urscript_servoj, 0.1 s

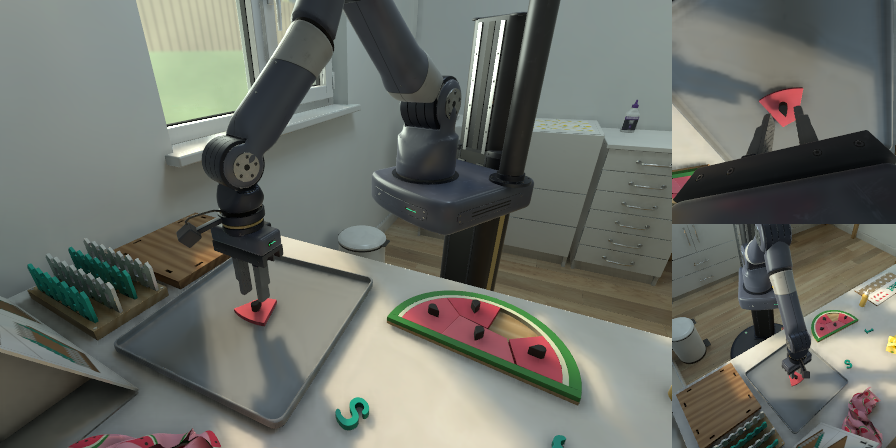R joints -14 56 77 0 46 -14, 555 127 853, 1 1 -100, 47 -88 0, 30. Torso joints 549. Base. Camera 661 620 1209, -43 -79 -44, -87 50 -4
servoj([-0.2483, 0.9841, 1.3515, 0.0078, 0.7964, -0.2520])
rq_move(184)
set_torso([0.549])
set_base([0.000, 0.000, 0.0000])

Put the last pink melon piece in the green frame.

servoj([-0.2480, 0.9980, 1.3505, 0.0080, 0.7839, -0.2526])
